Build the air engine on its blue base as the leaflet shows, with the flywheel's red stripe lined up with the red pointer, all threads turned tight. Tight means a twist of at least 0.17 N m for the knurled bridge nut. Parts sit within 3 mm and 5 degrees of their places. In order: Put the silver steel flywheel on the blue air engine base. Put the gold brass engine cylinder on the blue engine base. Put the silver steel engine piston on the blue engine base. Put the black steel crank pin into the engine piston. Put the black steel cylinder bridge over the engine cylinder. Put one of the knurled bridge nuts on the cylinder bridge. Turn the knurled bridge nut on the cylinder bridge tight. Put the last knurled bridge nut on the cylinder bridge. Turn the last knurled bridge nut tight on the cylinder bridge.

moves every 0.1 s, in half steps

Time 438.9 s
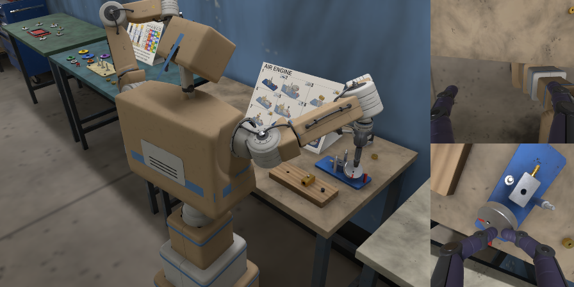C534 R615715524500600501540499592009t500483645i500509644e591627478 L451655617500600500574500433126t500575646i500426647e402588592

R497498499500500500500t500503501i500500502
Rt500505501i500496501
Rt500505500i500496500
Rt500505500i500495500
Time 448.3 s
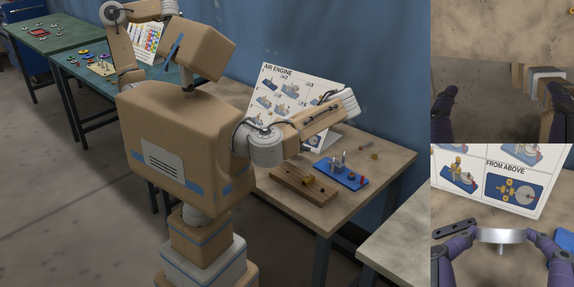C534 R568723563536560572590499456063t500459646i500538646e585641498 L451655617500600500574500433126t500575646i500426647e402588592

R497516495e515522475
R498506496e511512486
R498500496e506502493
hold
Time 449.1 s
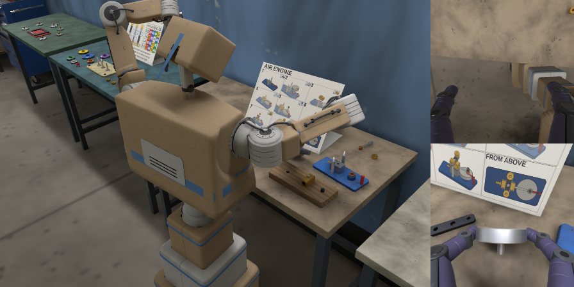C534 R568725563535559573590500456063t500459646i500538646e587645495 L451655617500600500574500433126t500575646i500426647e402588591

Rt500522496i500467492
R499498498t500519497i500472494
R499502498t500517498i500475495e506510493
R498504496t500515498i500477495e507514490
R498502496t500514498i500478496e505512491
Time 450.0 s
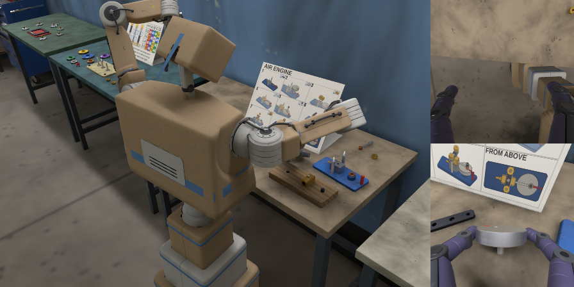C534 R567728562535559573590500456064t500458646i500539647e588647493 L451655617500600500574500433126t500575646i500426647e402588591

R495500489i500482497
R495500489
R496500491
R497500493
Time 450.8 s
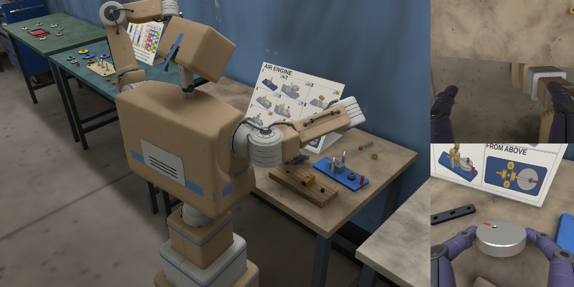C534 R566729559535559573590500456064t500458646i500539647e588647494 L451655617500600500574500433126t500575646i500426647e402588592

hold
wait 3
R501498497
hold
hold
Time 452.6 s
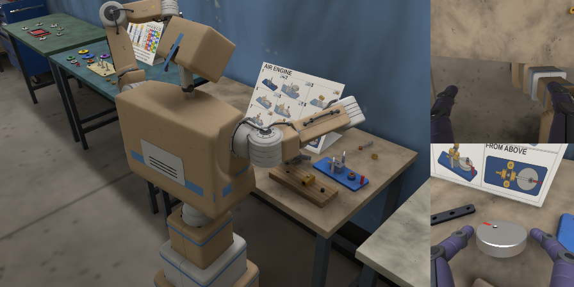C534 R567729560535559573590500456082t500450646i500549647e588647494 L451655617500600500574500433126t500575646i500426647e402588592

R497496499487496506500
R500494500475490514500
R507492501457486522500
R508490503441482529500
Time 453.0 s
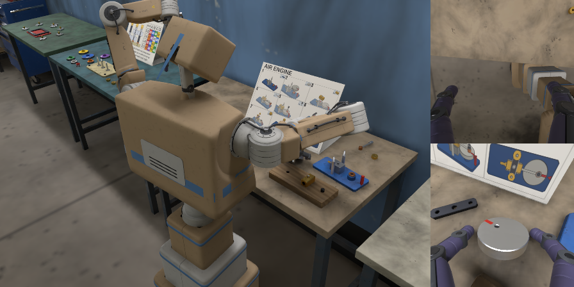C534 R566729560524574562593502462082t500451646i500549647e590646490 L451655617500600500574500433126t500575646i500426647e402588592

R507490501434482533500
R503490503433480536500
R502490504439482535500
R500490504447484529500
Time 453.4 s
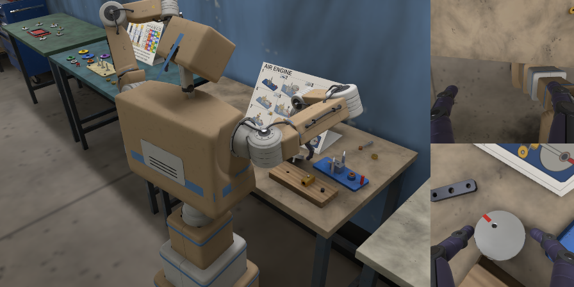C534 R567729560497597522596509473082t500451646i500549647e585637497 L451655618500600500574500433126t500575646i500426647e402588592

R500492504465488520500
R498496501479492512500
hold
hold
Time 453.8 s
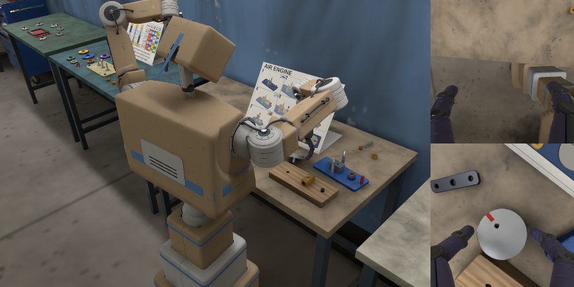C534 R567728560486599503596514477082t500451646i500549647e578636507 L451655618500600500574500433126t500575646i500426647e402588591

R501498497500500500500
R499496498
hold
hold
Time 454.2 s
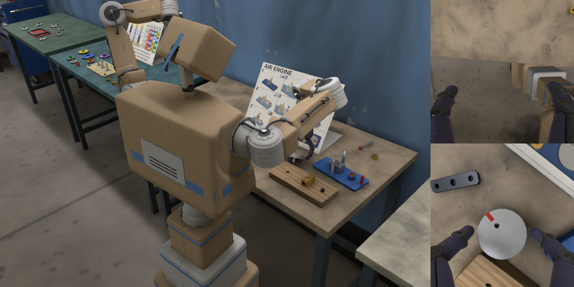C534 R567728560486599503596514477082t500451646i500549647e578636507 L451655618500600500574500433126t500575646i500426647e402588591

hold
Rt500505500i500496500
hold
Ri500496500
Ri500495500
hold
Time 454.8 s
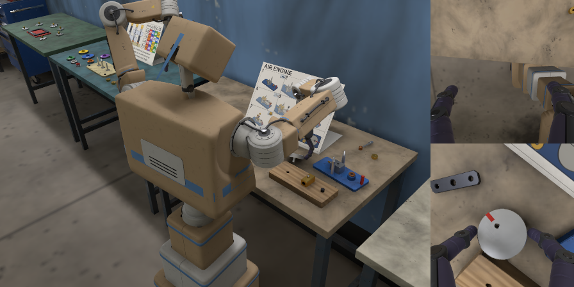C534 R567728560486599503596514477073t500455646i500544647e577636507 L451655618500600500574500433126t500575646i500426647e402588591

Rt500502500i500495500
Rt500504500i500495500
Rt500504500i500495500
Rt500500499i500499500
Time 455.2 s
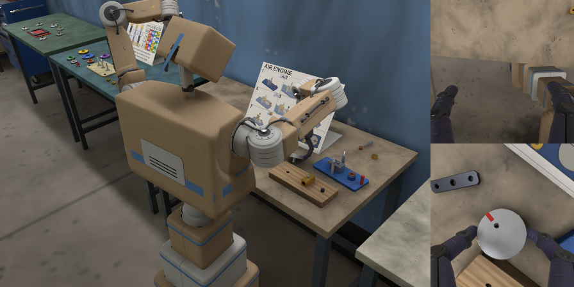C534 R567728560486599503596514477067t500457646i500541647e578636507 L451655618500600500574500433126t500575646i500426647e402588591

Rt500503499i500494499
Rt500507499i500489498
Rt500508499i500487498
Rt500509500i500487499
hold
hold
Ri500487498
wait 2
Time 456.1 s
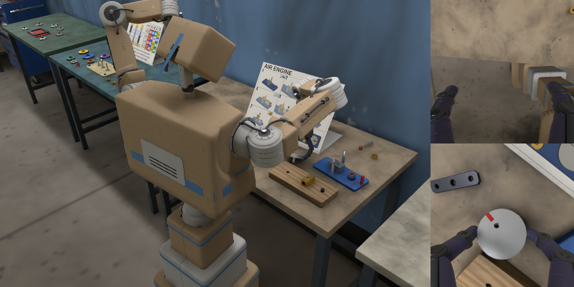C534 R567728560486599503596514477065t500458646i500540647e578636507 L451655618500600500574500433126t500575646i500426647e402588591

Rt500515498i500478496
Rt500523496i500467492
Rt500524495i500465491
Rt500525494i500465490
hold
Rt500524495
hold
hold
R500498496
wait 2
R502490495
R500480496500502500500
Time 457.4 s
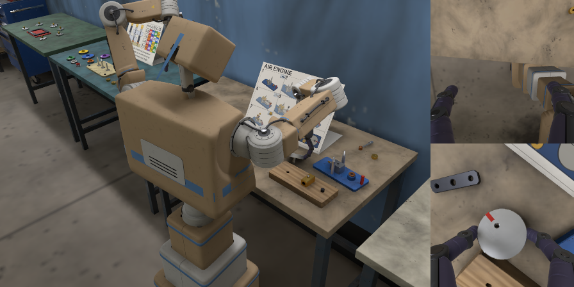C534 R567728560486599503596514477063t500460646i500539646e578636507 L451655618500600500574500433126t500575646i500426647e402588591

R498468496499506498500
R498460496499514498500
R499458498497534497500
R498462496491556495500
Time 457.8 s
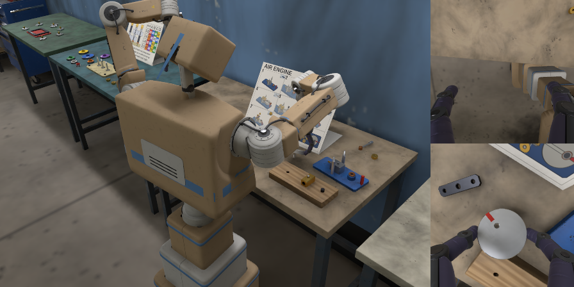C534 R567721560488599503592513464063t500460646i500539646e578632505 L451655617500600500574500433126t500575646i500426647e402588591

R493474494489580494500
R489486490489596494500e493498508
R484492485490606493500e492490506
R482492484492608493500e491484504
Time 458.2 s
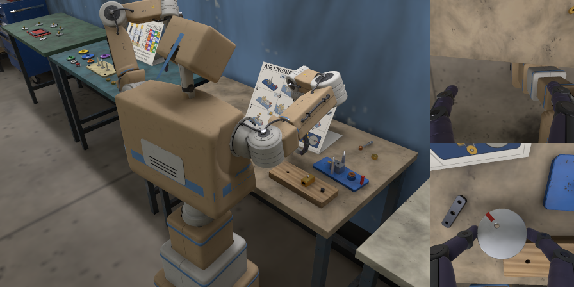C534 R565718558494600502549504413063t500460646i500539646e577631506 L451655618500600500574500433126t500575646i500426647e402588592

R479494483493610494500e490488507
R476496482495610494500e490490507
R476496482496610495500e493490503
R477494480497612499500e496494502
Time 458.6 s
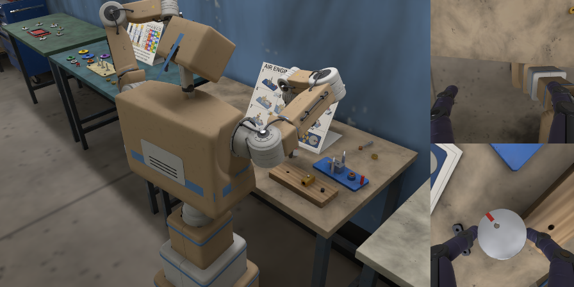C534 R560718555499600500470500405063t500460646i500539646e575628507 L451655618500600500574500433126t500575646i500426647e402588591

R480494481499610498500e499494498
R484496483500608500500e500500500
R484498485500608500500e498498501
R488500488500604500500e499502503
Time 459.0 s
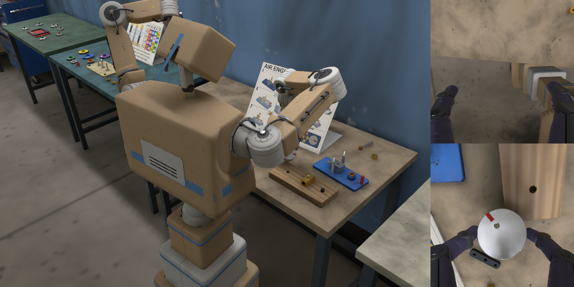C534 R557718552500600500410500457063t500460646i500539646e576628506 L451655618500600500574500433126t500575646i500426647e402588591

R492504493500588500500e502512504
R496506495501564502500e502516504
R498504496499538503500
R500502496500520500500e495500504
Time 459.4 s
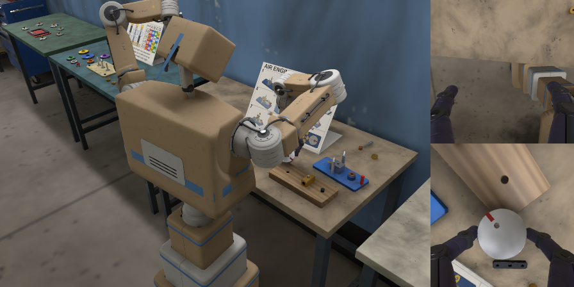C534 R555720552500600500400500506063t500460646i500539646e576630506 L451655618500600500574500433126t500575646i500426647e402588591

R501502497
R500504500e494496505
R499506503e493500508
R501506502e494504507
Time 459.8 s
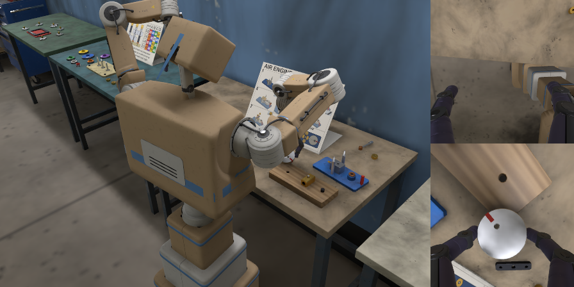C534 R556722552500600500400500509063t500460646i500539646e575629507 L451655618500600500574500433126t500575646i500426647e402588591

R501508502e498508505
R500510500e498510505
R500508500e496508506
R500508500e498510505
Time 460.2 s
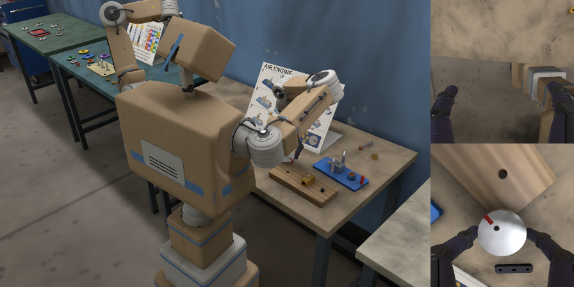C534 R556725553500600499400500509063t500460646i500539646e575631508 L451655618500600500574500433126t500575646i500426647e402588591

R500504500e496506506
R500502500e499504503
Re497504503
hold
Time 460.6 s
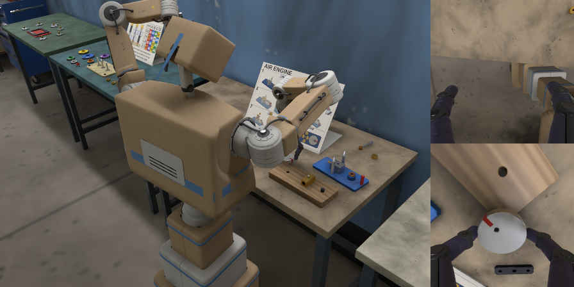C534 R556726554500600499400500509063t500460646i500539646e574632509 L451655618500600500574500433126t500575646i500426647e402588592

R501500497
hold
R500496496
R500480496501500502500
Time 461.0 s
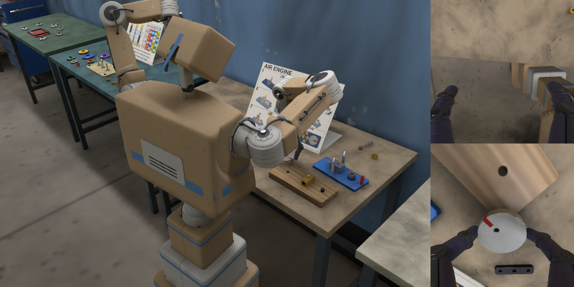C534 R556725554500600500400500509063t500460646i500539646e574632509 L451655618500600500574500433126t500575646i500426647e402588591

R504462494503500501500
R520446486503502501500
R540438473503502503500
R567442458505502502500
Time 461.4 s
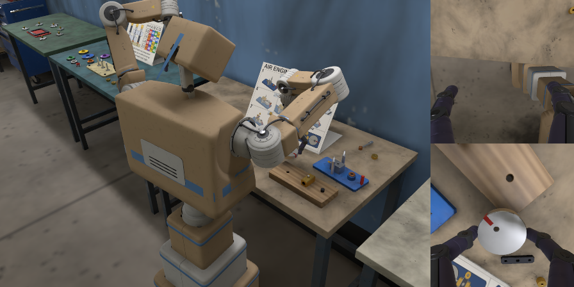C534 R560716551499600501400499509063t500460646i500539646e578626503 L451655618500600500574500433126t500575646i500426647e402588591

R589448445504504500500
R595454443503504501500e535474422
R594454446503504503500e526474427
R597452444503504501500
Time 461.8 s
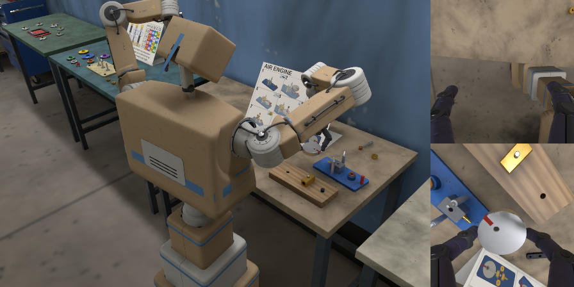C534 R581706540497600505401497512063t500460646i500539646e587620485 L451655617500600500574500433126t500575646i500426647e402588591

R595460443503504501500
R597478442504504500500
R596502445
R587534449502504499500
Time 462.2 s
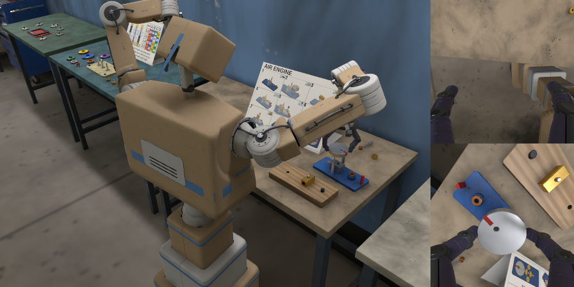C534 R602703528496600508401495514063t500460646i500539646e591620471 L451655617500600500574500433126t500575646i500426647e402588592

R568558457504504498500
R543562474504502498500
R518546487
R503524497
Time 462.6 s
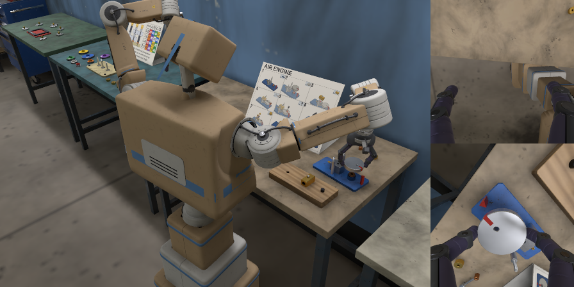C534 R613716522496599510401495516063t500460646i500539646e594628467 L451654617500600500574500433126t500575646i500426647e402588591

R497502499500500500500
hold
hold
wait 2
R496494502
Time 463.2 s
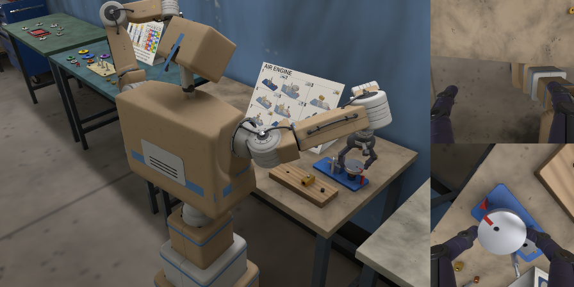C534 R613717522496599510401494516063t500460646i500539646e594629467 L451655617500600500574500433126t500575646i500426647e402588591

R495494503
hold
hold
hold
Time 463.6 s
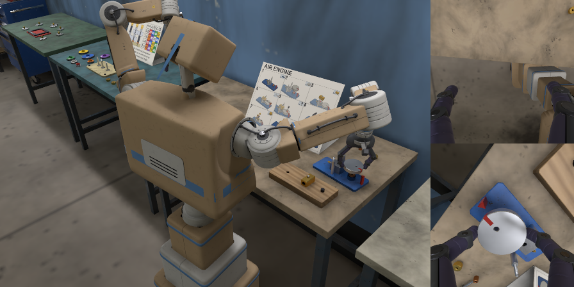C534 R612717522496599510401494516063t500460646i500539646e594629468 L451655617500600500574500433126t500575646i500426647e402588591

R497494499497498497500
R495494498491496495500e493488528
R495492498489496494500
R495492498489496496500
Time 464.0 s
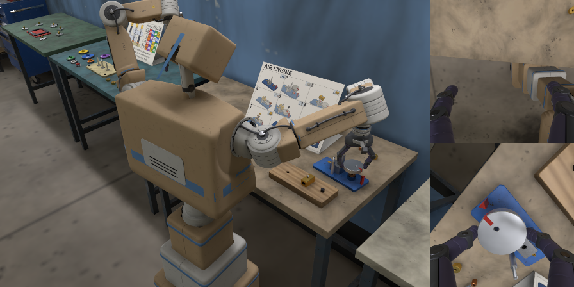C534 R612716522499600503401498514063t500460646i500539646e593627471 L451655617500600500574500433126t500575646i500426647e402588592

hold
hold
hold
hold
hold
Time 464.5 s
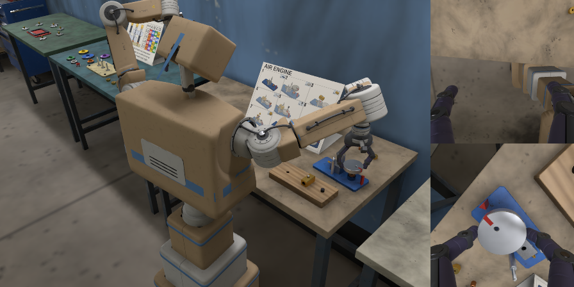C534 R612716522499600502401499513063t500460646i500539646e593627473 L451655617500600500574500433126t500575646i500426647e402588592

R497494497
hold
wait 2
R497494499497500499500
R497496499497498499500
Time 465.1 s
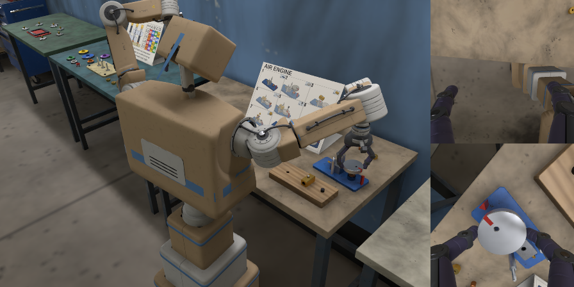C534 R612716522499600501401499513063t500460646i500539646e593627474 L451654617500600500574500433126t500575646i500426647e402588592

R497500499498498501500
R497502499
R497502499
R497504499
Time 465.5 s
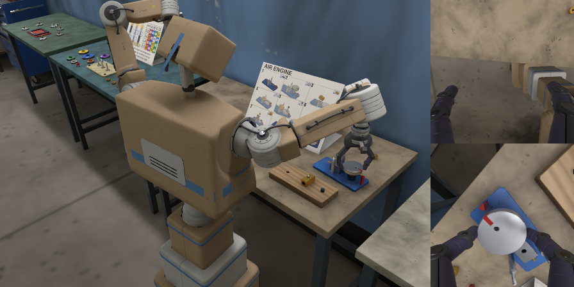C534 R612718522499600500401499512063t500460646i500539646e593628475 L451655617500600500574500433126t500575646i500426647e402588592

R497504499
R497506499
R497504499
R497504499
